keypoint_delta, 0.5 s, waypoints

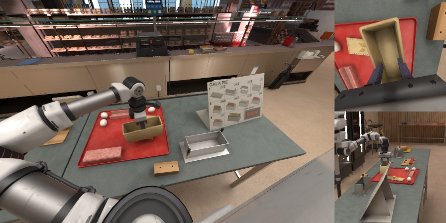R -124 443 363, 0 100 1, 30 1 -95, 41. Base. Camera 1439, 0 69 73, 100 0 0

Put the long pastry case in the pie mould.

R639480480503500505501500495 B500500500
